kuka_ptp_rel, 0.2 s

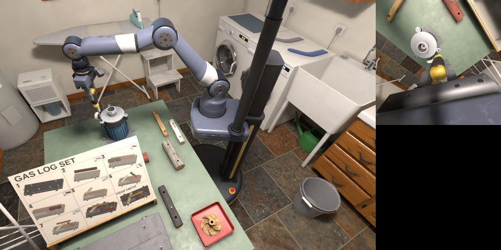R joints -15 49 42 0 89 13, 634 153 1127, 0 1 -100, -2 100 1, 31. Torso joints 572. Base. Camera 198 848 1724, 0 -68 -74, -100 -4 5

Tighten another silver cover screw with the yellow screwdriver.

PTP_REL {A1 -0.19, A2 0.28, A3 -0.49, A4 -0.02, A5 0.25, A6 25.63}
GRIP(21.6)
